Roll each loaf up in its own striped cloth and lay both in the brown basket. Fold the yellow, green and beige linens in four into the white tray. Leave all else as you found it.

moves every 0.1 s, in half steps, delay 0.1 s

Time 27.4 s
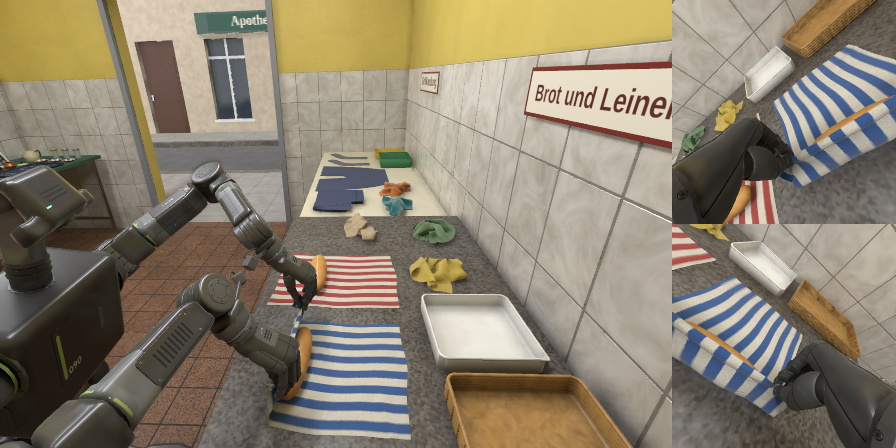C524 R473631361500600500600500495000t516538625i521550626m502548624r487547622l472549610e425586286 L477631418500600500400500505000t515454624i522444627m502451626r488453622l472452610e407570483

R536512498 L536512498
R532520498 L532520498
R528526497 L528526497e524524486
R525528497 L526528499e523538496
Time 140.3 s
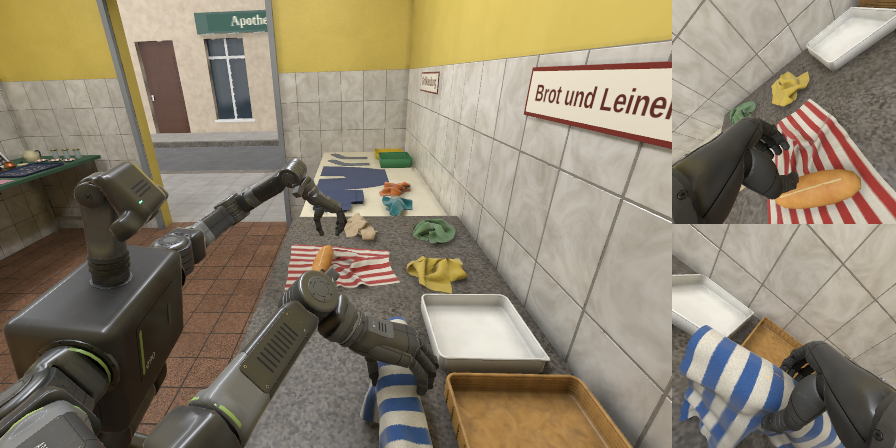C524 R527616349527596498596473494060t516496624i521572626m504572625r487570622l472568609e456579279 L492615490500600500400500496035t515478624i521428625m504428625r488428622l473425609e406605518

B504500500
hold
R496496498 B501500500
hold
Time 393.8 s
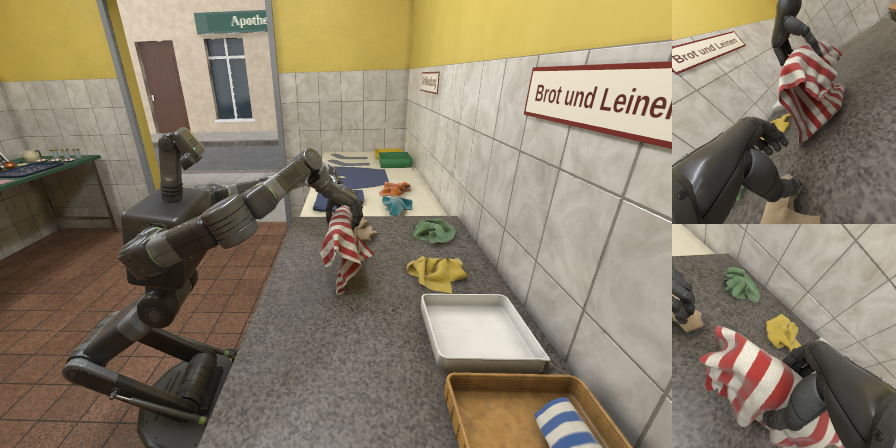C524 R506603484500600500600500503056t517502624i521574625m504572626r488570622l472568609e440571417 L507625542522591465452541578050t515486625i521421625m504421625r487420622l472419609e421613611

R540464498500500504500
R538470498
R536474498500500502500
R528480499
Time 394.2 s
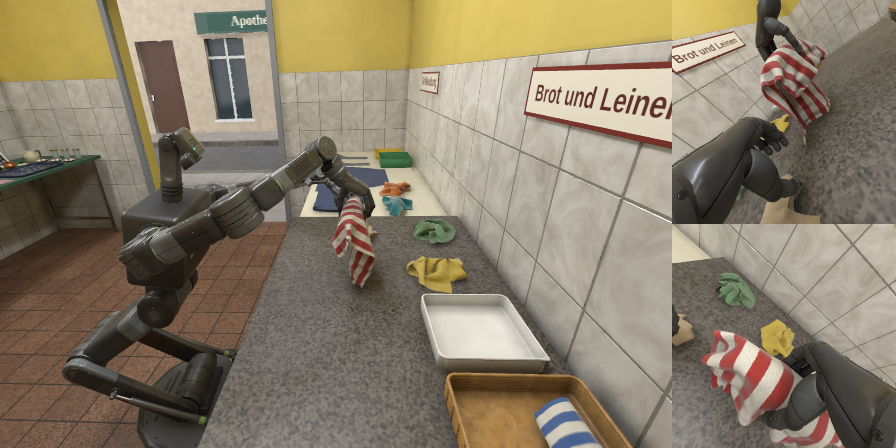C524 R515596484497600500600503503056t517502624i521574625m504572626r488570622l472568609e441570426 L507625542522591465452541577050t515486625i521421625m504421625r487420622l472419609e421613611

R518484500
R508490499500500500500
hold
R498498496
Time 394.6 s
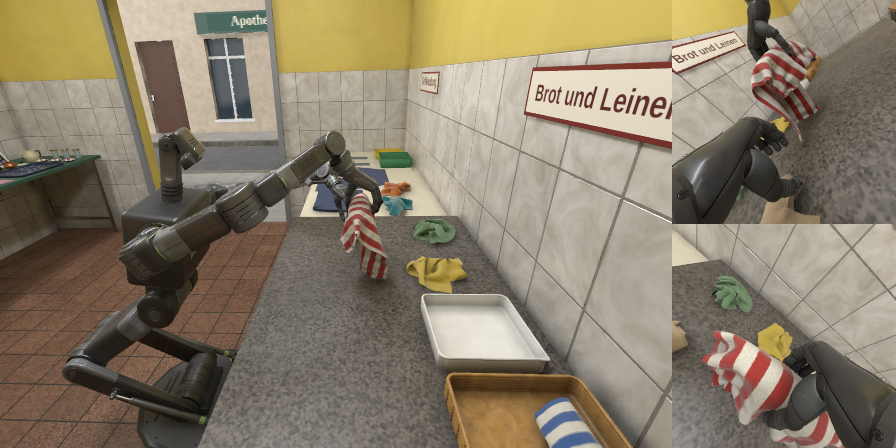C524 R518594484496600500600504503056t517502624i521574625m504572626r488570622l472568609e442569430 L507625542522591465452541577050t515486625i521421625m504421625r487420622l472419609e421613611

hold
hold
hold
hold
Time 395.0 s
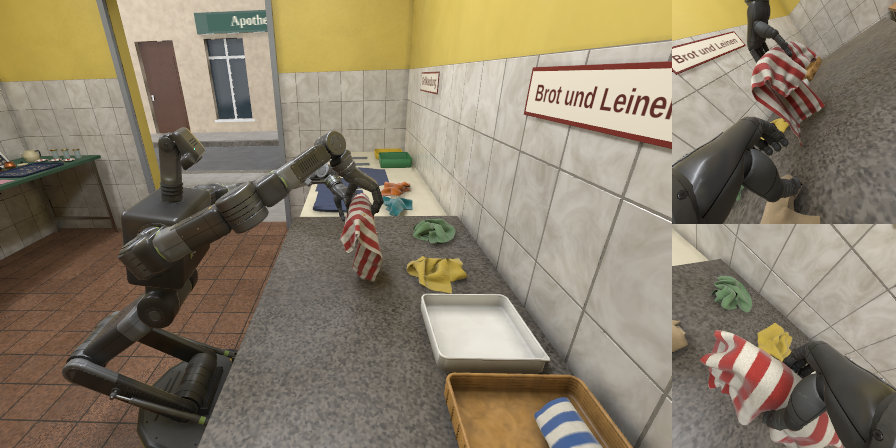C524 R518594484496600500600504503056t517502624i521574625m504572626r488570622l472568609e442569430 L507625542522591465452541577050t515486625i521421625m504421625r487420622l472419609e421613611

hold
hold
hold
hold
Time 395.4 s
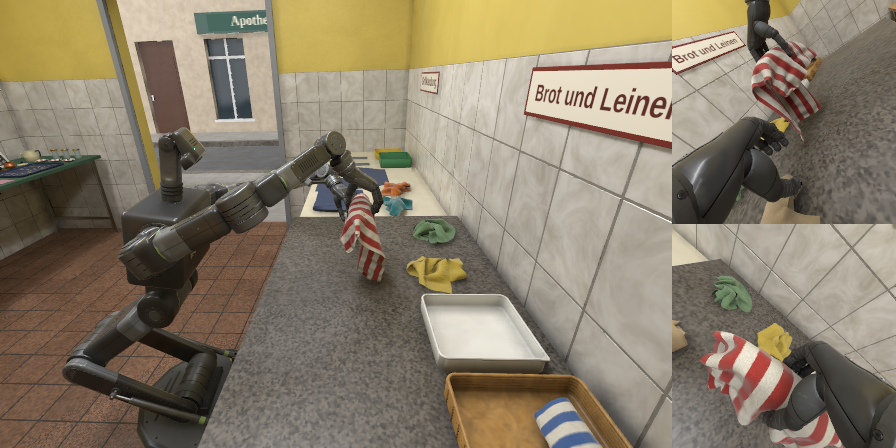C524 R518594484496600500600504503056t517502624i521574625m504572626r488570622l472568609e442569430 L507625542522591465452541577050t515486625i521421625m504421625r487420622l472419609e421613611

hold
hold
hold
hold
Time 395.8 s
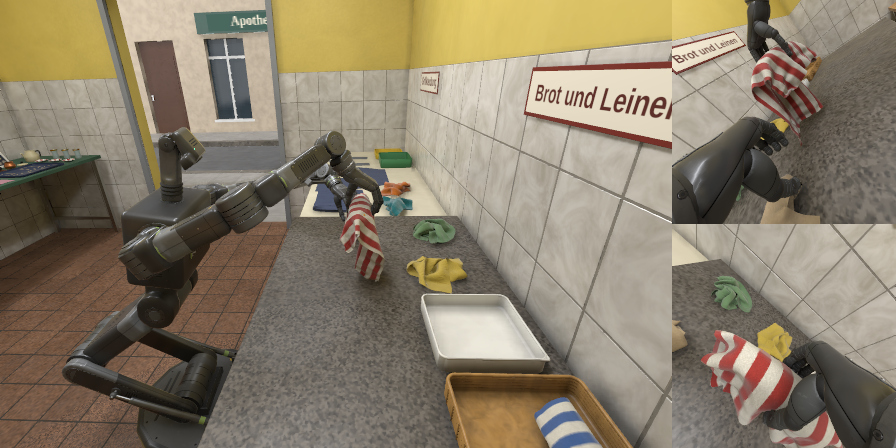C524 R518594484496600500600504503056t517502624i521574625m504572626r488570622l472568609e442569430 L507625542522591465452541577050t515486625i521421625m504421625r487420622l472419609e421613611

hold
hold
hold
hold
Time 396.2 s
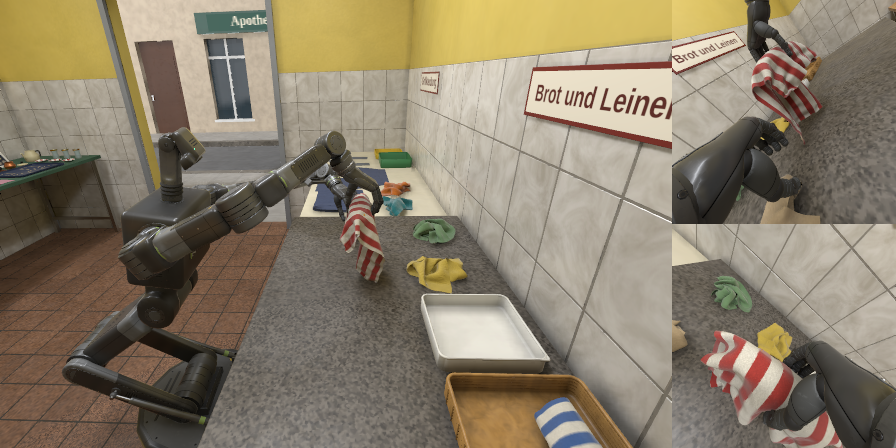C524 R518594484496600500600504503056t517502624i521574625m504572626r488570622l472568609e442569430 L507625542522591465452541577050t515486625i521421625m504421625r487420622l472419609e421613611

hold
hold
hold
hold
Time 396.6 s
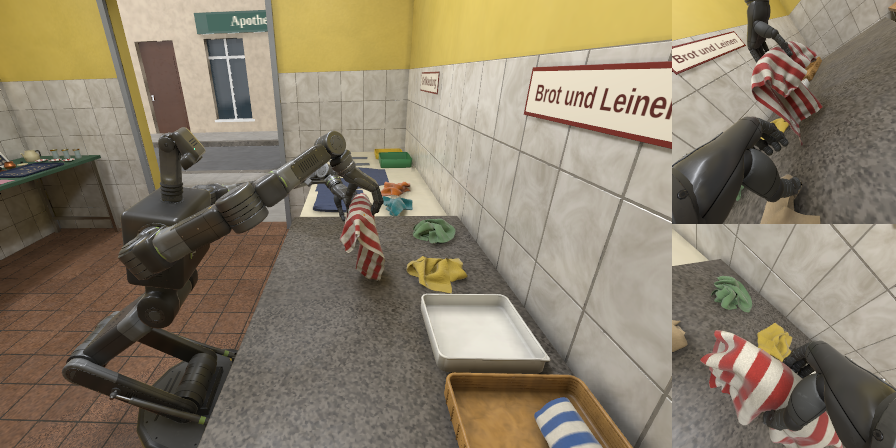C524 R518594484496600500600504503056t517502624i521574625m504572626r488570622l472568609e442569430 L507625542522591465452541577050t515486625i521421625m504421625r487420622l472419609e421613611

hold
hold
hold
hold
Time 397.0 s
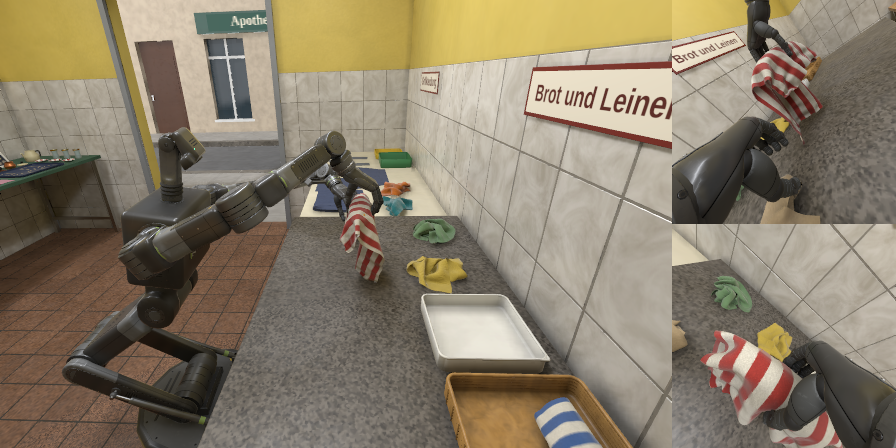C524 R518594484496600500600504503056t517502624i521574625m504572626r488570622l472568609e442569430 L507625542522591465452541577050t515486625i521421625m504421625r487420622l472419609e421613611

hold
hold
hold
hold
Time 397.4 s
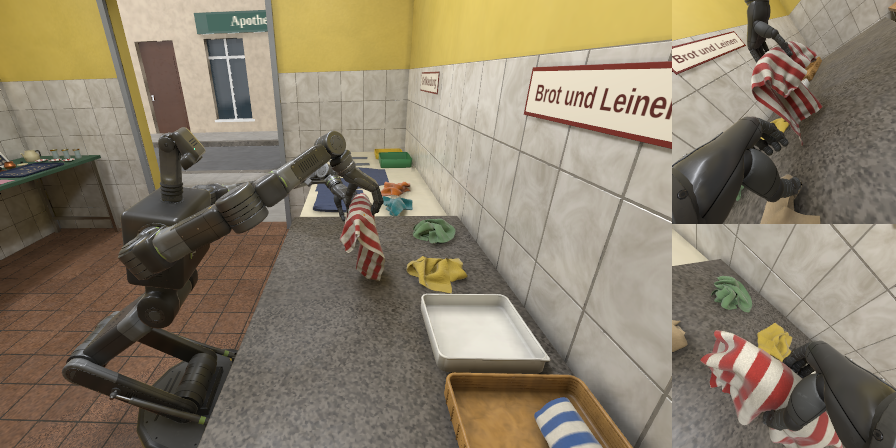C524 R518594484496600500600504503056t517502624i521574625m504572626r488570622l472568609e442569430 L507625542522591465452541577050t515486625i521421625m504421625r487420622l472419609e421613611

hold
hold
hold
hold
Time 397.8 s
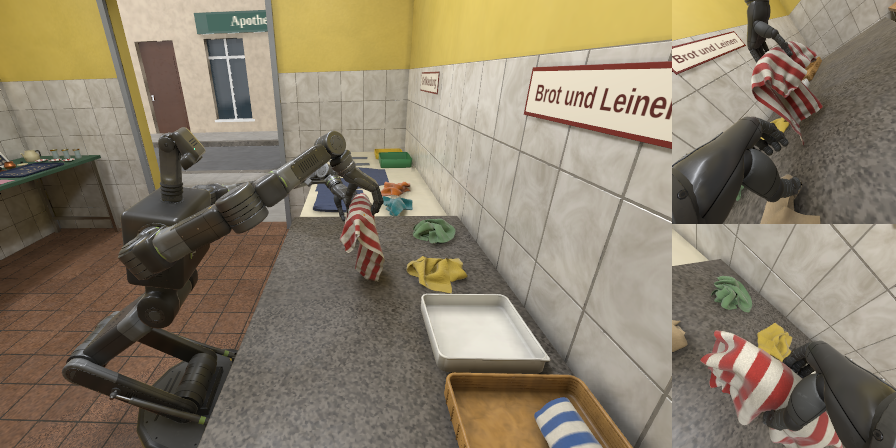C524 R518594484496600500600504503056t517502624i521574625m504572626r488570622l472568609e442569430 L507625542522591465452541577050t515486625i521421625m504421625r487420622l472419609e421613611

hold
hold
hold
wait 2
R488506497
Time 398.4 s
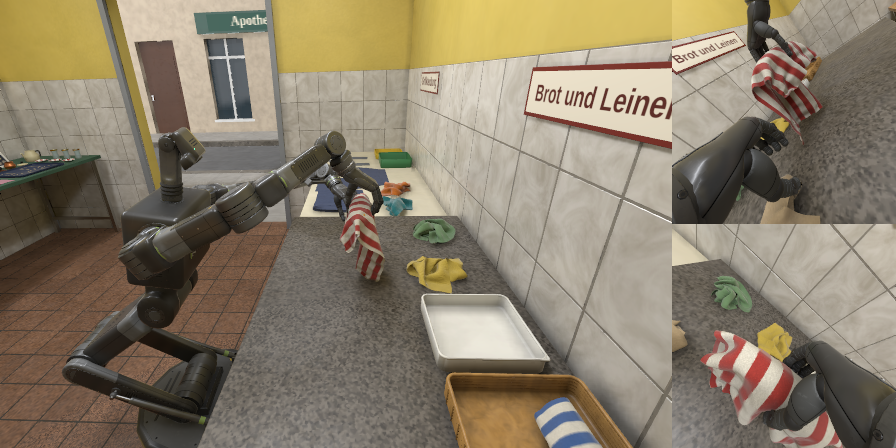C524 R518594484496600500600504503056t517502624i521574625m504572626r488570622l472568609e442569430 L507625542522591465452541577050t515486625i521421625m504421625r487420622l472419609e421613611

R480518498500500502500
R470530497500500504500
R462538496500500504500
R458538495500500504500
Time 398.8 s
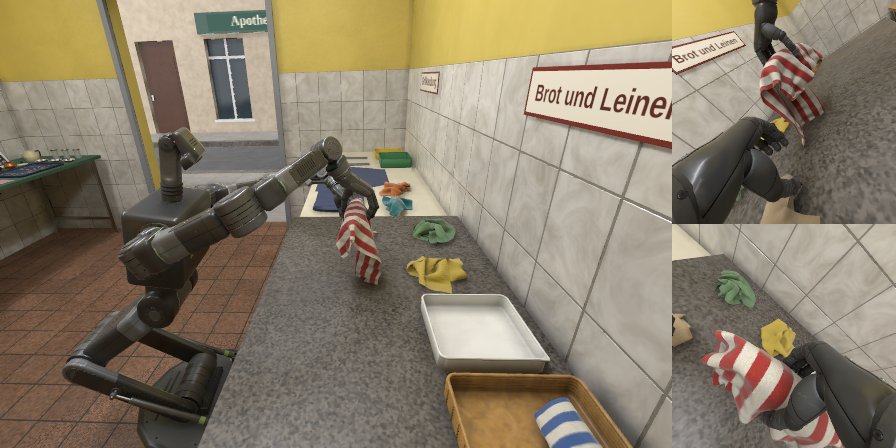C524 R513600484495600499600505503056t517502624i521574625m504572626r488570622l472568609e442571424 L507625542522591465452541577050t515486625i521421625m504421625r487420622l472419609e421613611

R456538495502500504500
R454534497502500504500
R452534497500498504500
R452530497500498504500
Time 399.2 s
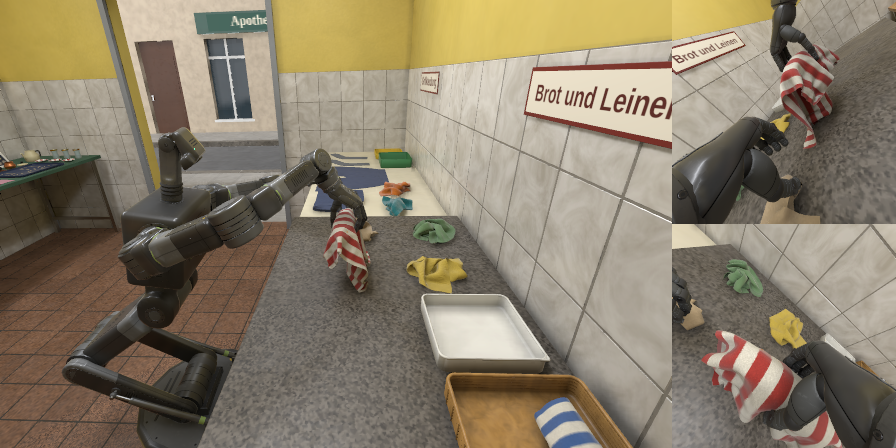C524 R504609484492600500600508504056t517502624i521574625m504572626r488570622l472568609e441574416 L507625542522591465452541577050t515486625i521421625m504421625r487420622l472419609e421613611

R452528497500500504500
R452528497e492500479
R450528497500500504500
R450528497
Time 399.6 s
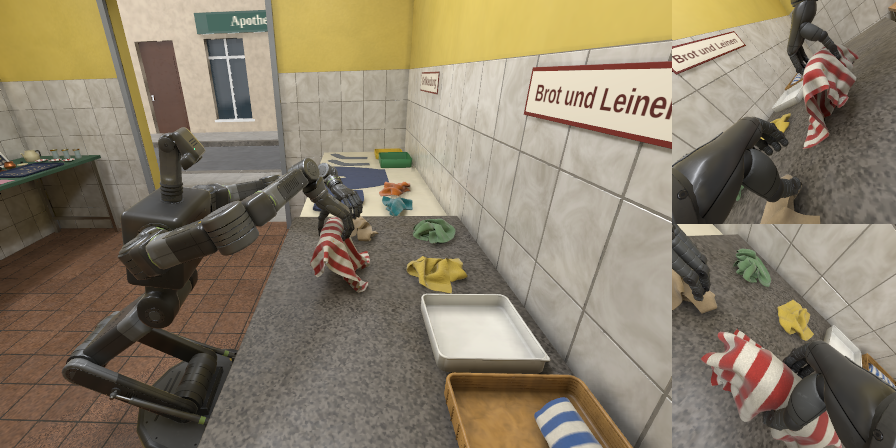C524 R493615483490600499599510504056t517502624i521574625m504572626r488570622l472568609e439574411 L507625542522591465452541577050t515486625i521421625m504421625r487420622l472419609e421613611

R450528497500500504500
R450528497
R452526499502500504500
R454524497
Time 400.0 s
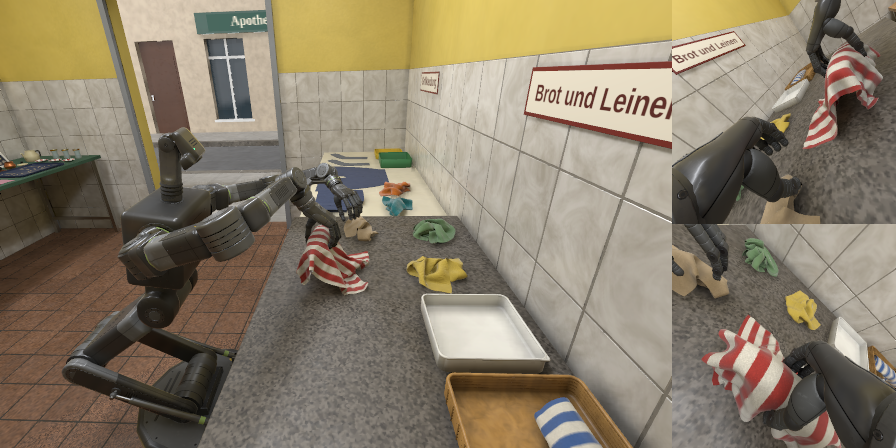C524 R483622483488599500599512504056t517502624i521574625m504572626r488570622l472568609e438576406 L507625542522591465452541577050t515486625i521421625m504421625r487420622l472419609e421613611

R458520497500500504500
R468516497
R476510497
R486504498
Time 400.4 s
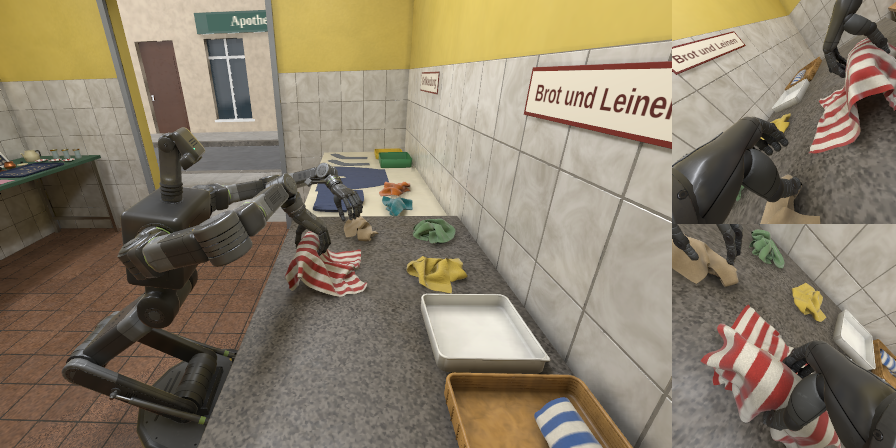C524 R476626482486599499599514504056t517502624i521574625m504572626r488570622l472568609e437577404 L507625542522591465452541577050t515486625i521421625m504421625r487420622l472419609e421613611

hold
hold
hold
hold
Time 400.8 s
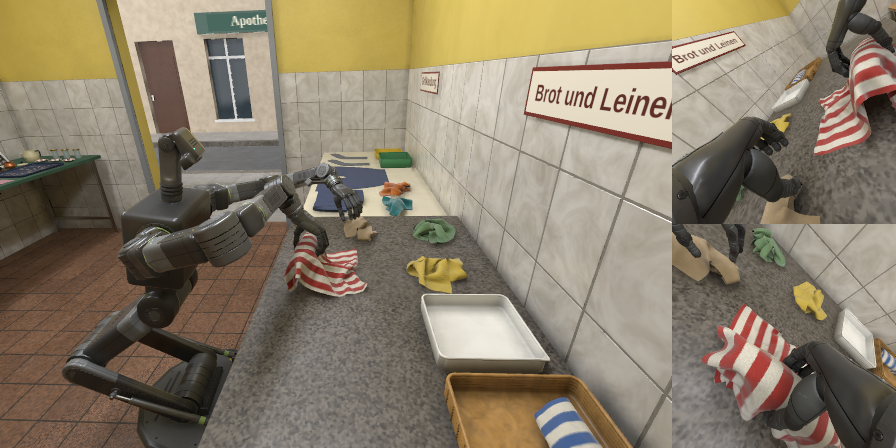C524 R476626482486599499599514504056t517502624i521574625m504572626r488570622l472568609e437577404 L507625542522591465452541578050t515486625i521421625m504421625r487420622l472419609e421613611

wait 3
R500506498
R500514498500500502500
R504524498
R508528501502500502500
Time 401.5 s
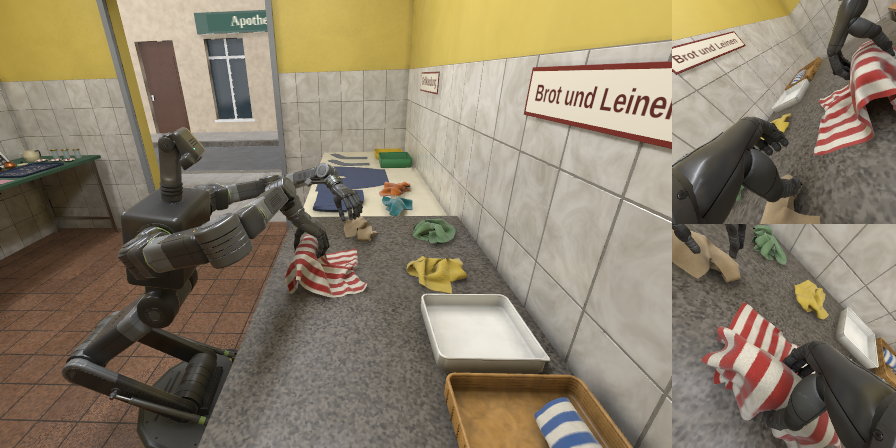C524 R476630482485599499599515504056t517502624i521574625m504572626r488570622l472568609e438579405 L507625542522591465452541578050t515486625i521421625m504421625r487420622l472419609e421613611

R512530499502500500500
R512528499500500496500
R510526499499500492500
R504526498501500490500
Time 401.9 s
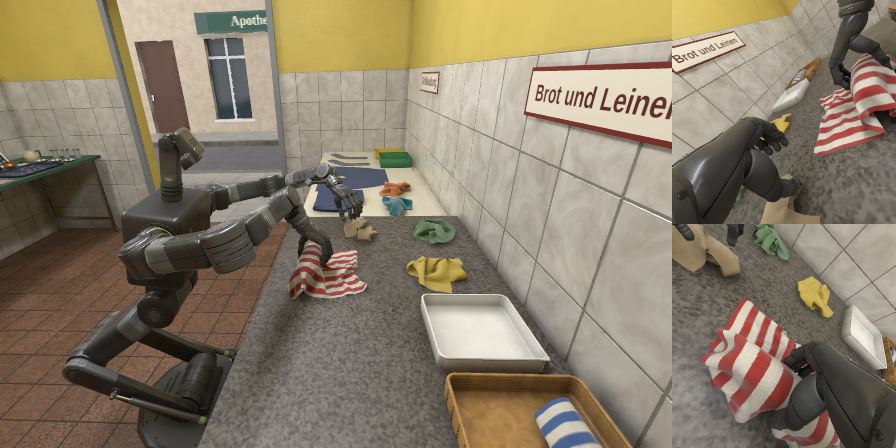C524 R479636483487599500599513504056t517502624i521574625m504572626r488570622l472568609e440582405 L507625542522591465452541578050t515486625i521421625m504421625r487420622l472419609e421613611

R500526498501500490500
R496520498501500488500
R492514499501500490500
R492508499501500494500
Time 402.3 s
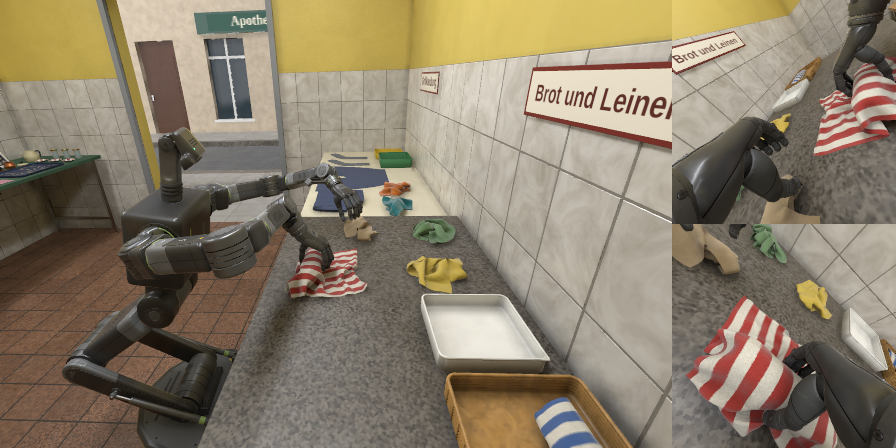C524 R479641483495600500600505504056t517502624i521574625m504572626r488570622l472568609e440584404 L507625542522591465452541578050t515486625i521421625m504421625r487420622l472419609e421613611

hold
R498500498
R498498498
hold
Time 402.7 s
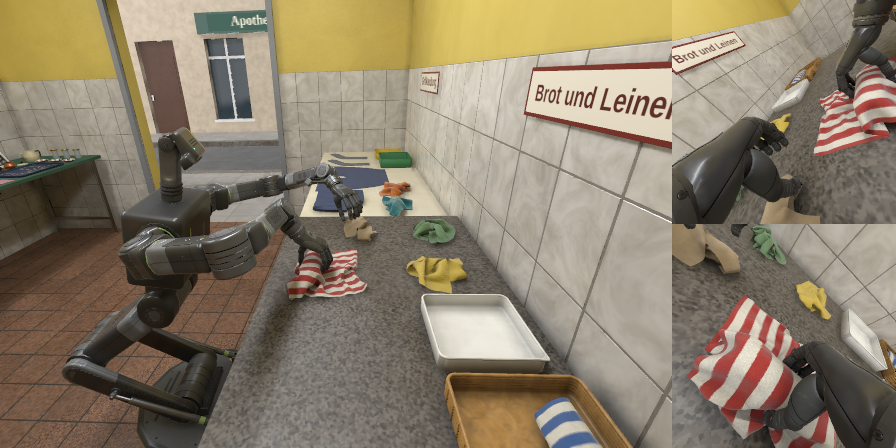C524 R479642483496600500600504504056t517502624i521574625m504572626r488570622l472568609e440585404 L507625542522591465452541577050t515486625i521421625m504421625r487420622l472419609e421613611

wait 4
R496502498498500498500
R494506497499500494500e500494504
R494510499499500494500e500496500
R496508500501500494500
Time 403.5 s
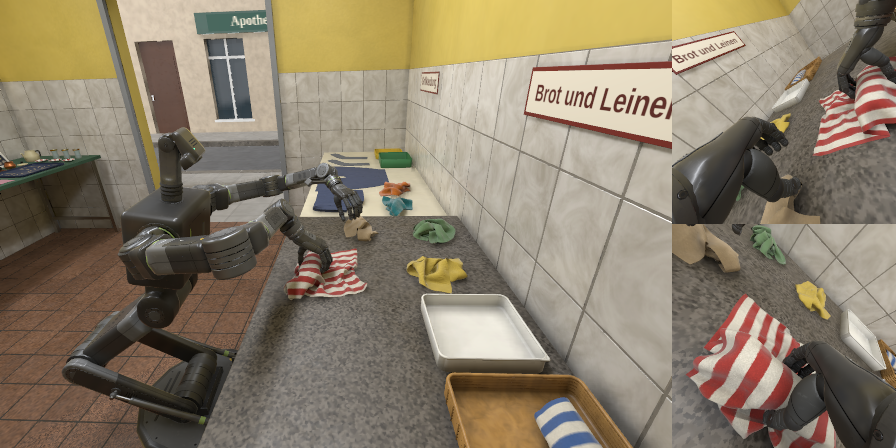C524 R479643483499600500600501504056t517502624i521574625m504572626r488570622l472568609e440584404 L507625542522591465452541577050t515486625i521421625m504421625r487420622l472419609e421613611

R494510497501500494500
R494508497501500494500
R494508497499500494500
R496506498
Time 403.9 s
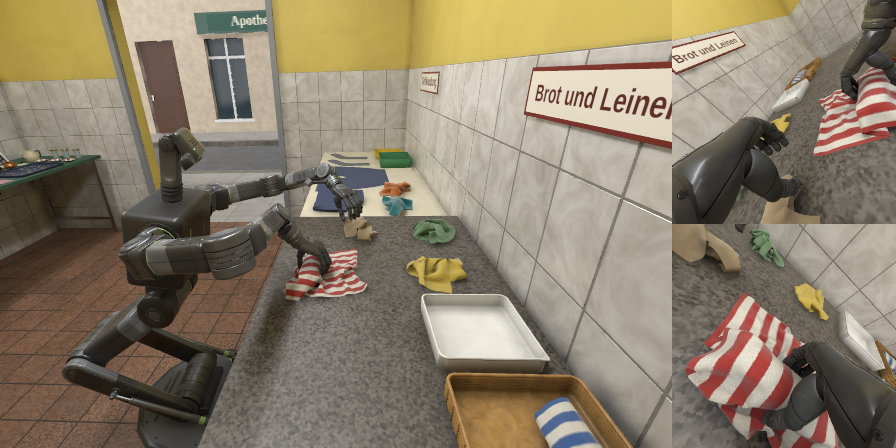C524 R478646483503600500600497504056t517502624i521574625m504572626r488570622l472568609e440585404 L507625542522591465452541578050t515486625i521421625m504421625r487420622l472419609e421613611

hold
hold
hold
Rt499515500i500494499m500496499r500500499l500502500
Rt499509501i500504501m500506500r500509500l500512501
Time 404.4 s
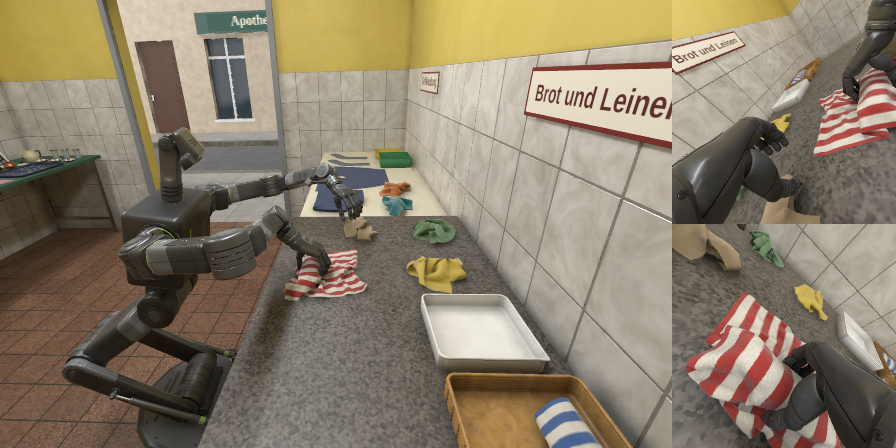C524 R478646482504600499600496504056t517502624i521574625m504572626r488570622l472568609e440585404 L507625542522591465452541577050t515486625i521421625m504421625r487420622l472419609e421613611

R498498500t498503500i500513500m500515499r500514501l499521500
Rt499500500i500515499m500516499r500515500l500520498
Rt499497500i500512499m500512499r500513499
Ri500505500
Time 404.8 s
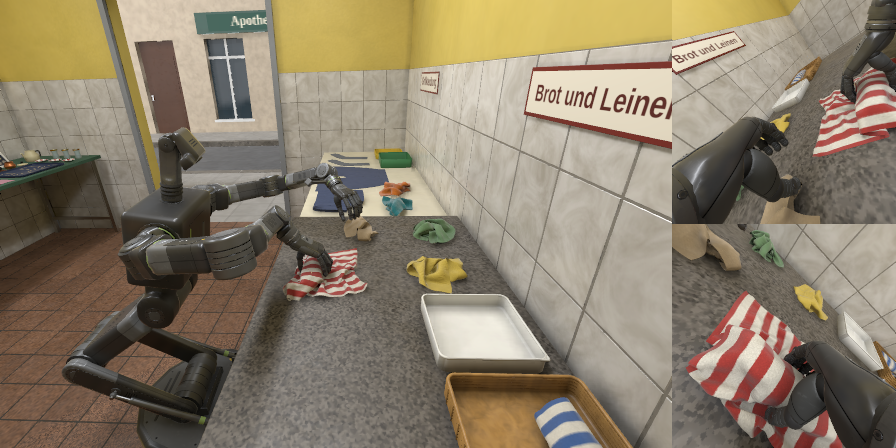C524 R478647483504600499600496504068t515505624i521588625m504587625r488585622l472590609e440586404 L507625542522591465452541577050t515486625i521421625m504421625r487420622l472419609e421613611

Rt500499500l500503499
Rr500501500
hold
hold
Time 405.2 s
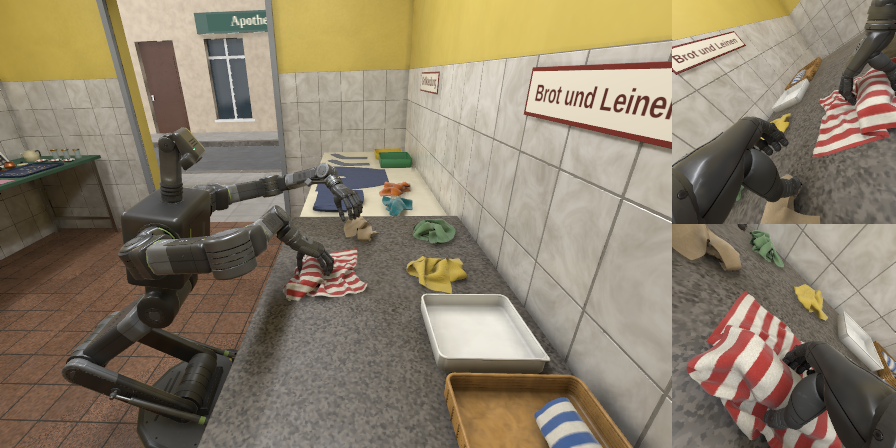C524 R478647483504600499600496504072t515503624i521591626m504591625r488591621l473592608e440586404 L507625542522591465452541578050t515486625i521421625m504421625r487420622l472419609e421613611

R498498498
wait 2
R496484498502500500500
R494466499
R496448500502500500500
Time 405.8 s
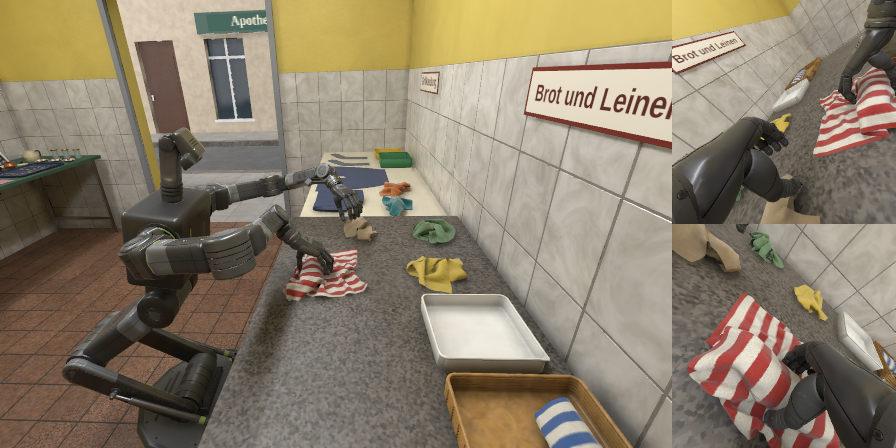C524 R478643483504600500600496504072t515503624i521590626m504591625r488591621l473592608e440584403 L507625542522591465452541577050t515486625i521421625m504421625r487420622l472419609e421613611

R500440498502500502500
R508436499502500504500
R518440500499500506500
R536454500499500508500
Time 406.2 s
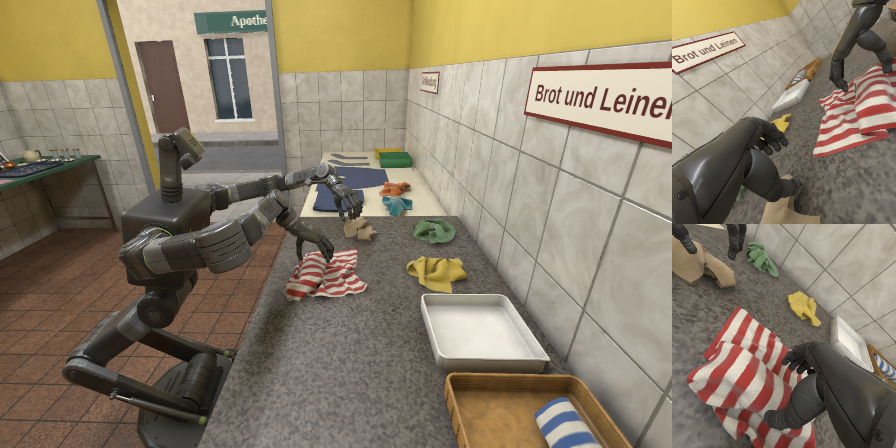C524 R479631483501600501600499504072t515503624i521590626m504591625r488591621l473592608e438579403 L507625542522591465452541577050t515486625i521421625m504421625r487420622l472419609e421613611

R550468499499500506500
R544482499500500504500
R532490500500500502500
R514496500
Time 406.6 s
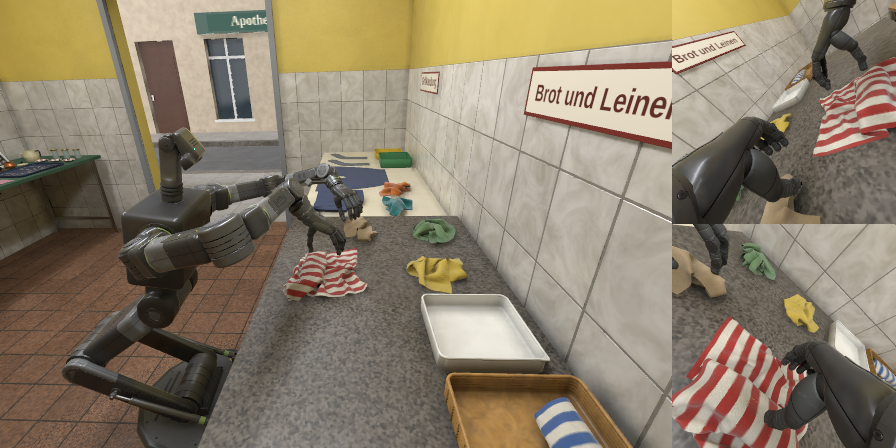C524 R489627483497600500600503504072t515503624i521590626m504591625r488591621l473592608e439579406 L507625542521591465452541578050t515486625i521421625m504421625r487420622l472419609e421613611

R504498498502500500500
hold
R498498498
R500498500t500503500i500498500m500497501r500497500l500497501
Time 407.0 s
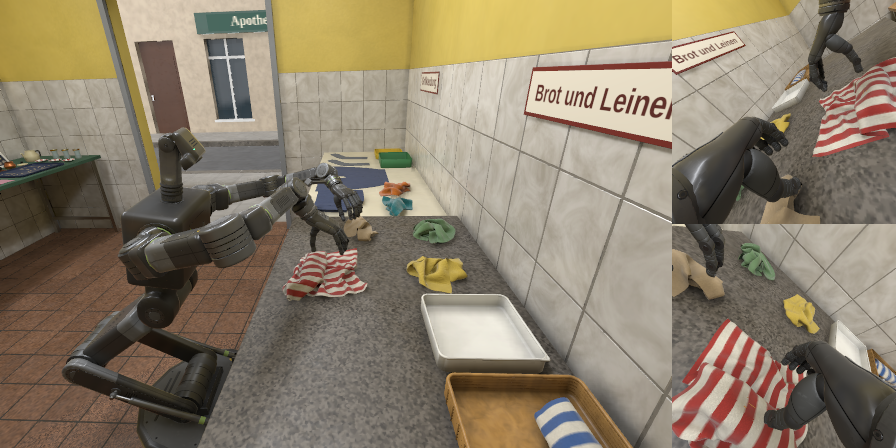C524 R489627483496600501600504504072t515503624i521590626m504591625r488591621l473592608e439579406 L507625542522591465452541578050t515486625i521421625m504421625r487420622l472419609e421613611

R514500500t500509500i500492500m500491501r500491500l500492501
R530504501500500502500t500513500i500489500m500488500r500488500l500489501
R544514501499500506500t500512500i500489500m500488500r500488500l500489500
R554524502499500508500t500511500i500488500m500487500r500488500l500490500
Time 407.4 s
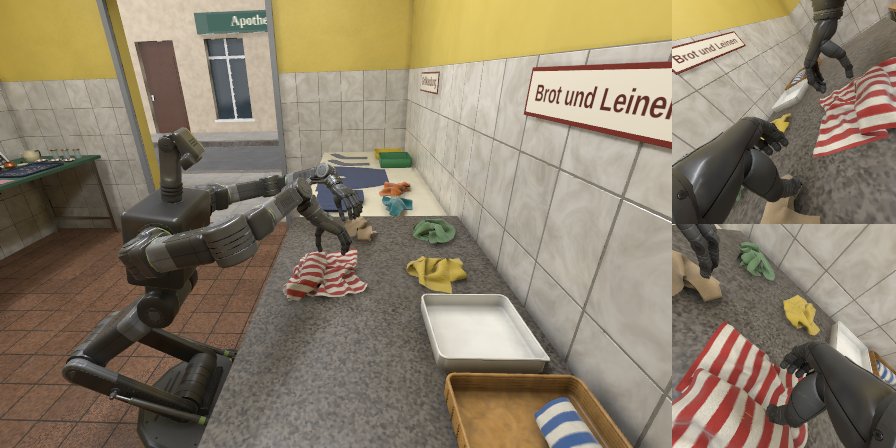C524 R495628483494600500600506504050t515515624i521580626m504579625r488579622l473580609e441581409 L507625542522591465452541577050t515486625i521421625m504421625r487420622l472419609e421613611

R544540501499500506500t500510500i500489500m500495500r500495500l500496500
R526550499499500506500t500502500i500494500m500494500r500495500l500496500
R510546499t500503500i500497500r500497500l500496500
R502532498t500501500i500498500m500499500
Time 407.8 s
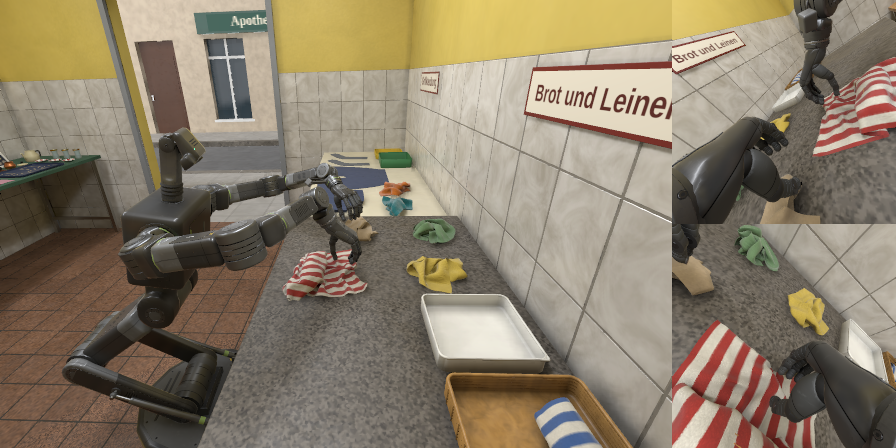C524 R502638484489599500599511504034t515521624i521570626m504570626r488571622l473574609e444586413 L507625542522591465452541578050t515486625i521421625m504421625r487420622l472419609e421613611

R498516498t500506499i500496499m500499499
R496504498t500501500i500499500m500499500
Rt500501500i500501500
hold
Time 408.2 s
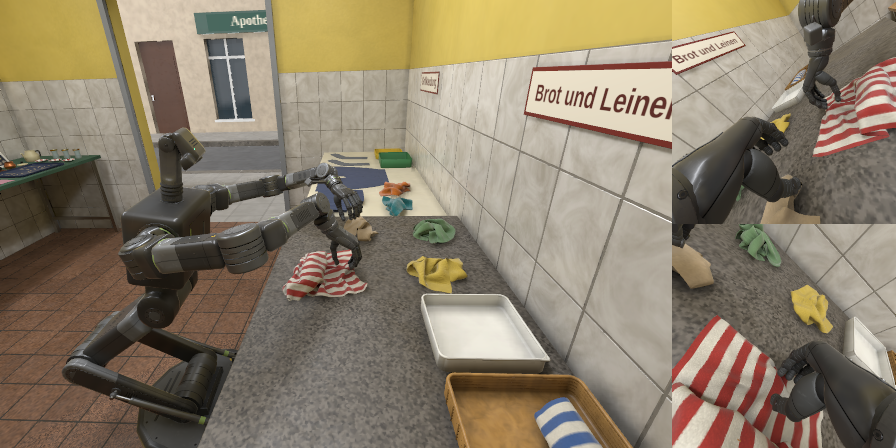C524 R502640484490599500599510504029t515524624i521569625m504569626r488570621l473572610e444587413 L507625542522591465452541577050t515486625i521421625m504421625r487420622l472419609e421613611

R498498498
R499508494e498498498 L498498498
R497518490
R496522485
R496522485
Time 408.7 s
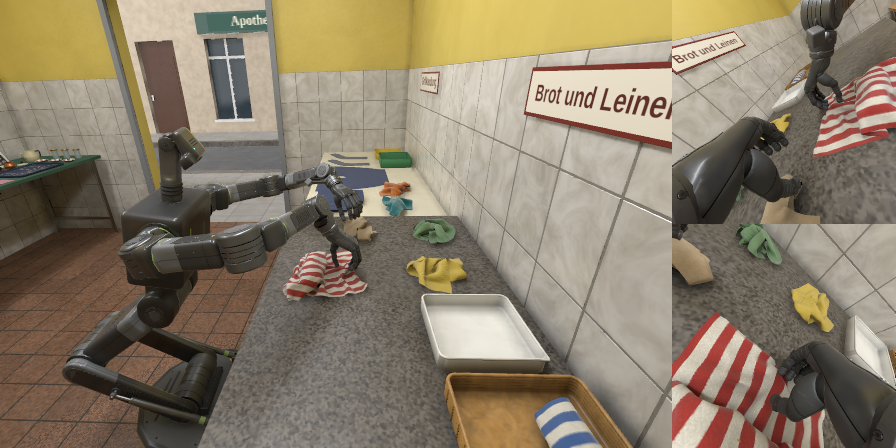C524 R502643483490599500599510504029t515525624i521569625m504569626r488570621l473572610e444588411 L507625542522591465452541577050t515486625i521421625m504421625r487420622l472419609e421613611

R497512492
hold
R496498498
hold
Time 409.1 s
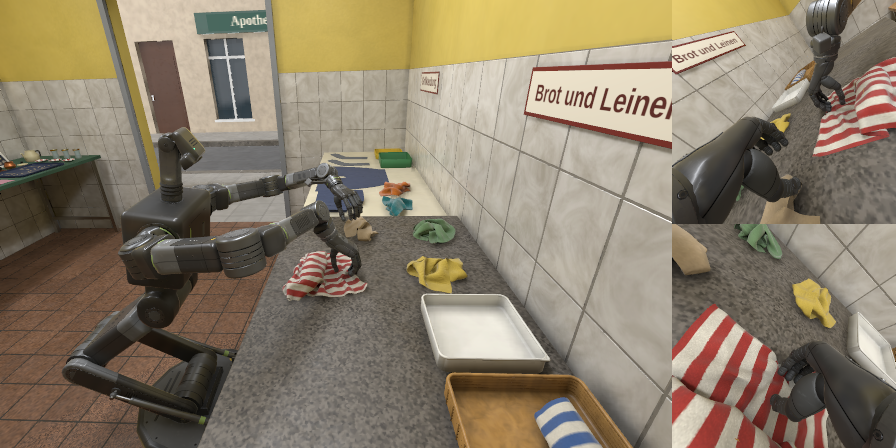C524 R502645481490599500599510504029t515525624i521569625m504569626r488570621l473572610e444589410 L507625542522591465452541577050t515486625i521421625m504421625r487420622l472419609e421613611

R498498498
hold
R498502500
hold
R496504498
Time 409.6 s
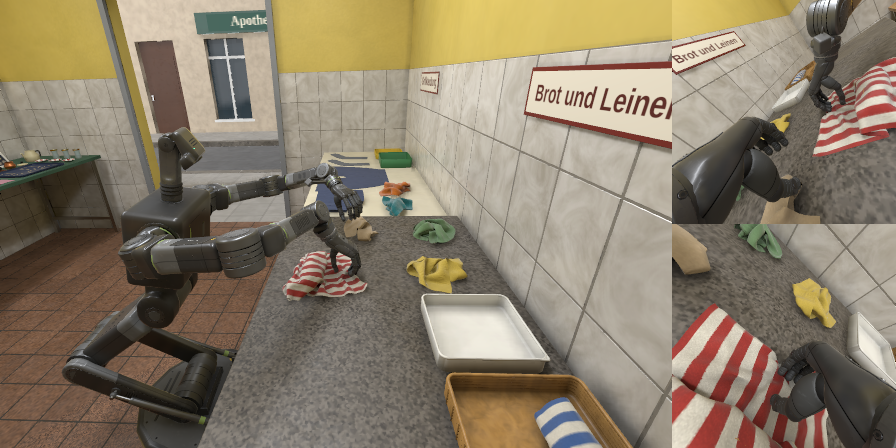C524 R502646481490599500599510504029t515525624i521569625m504569626r488570621l473572610e444589410 L507625542522591465452541577050t515486625i521421625m504421625r487420622l472419609e421613611

R498502498
R498502498
R498502498
hold
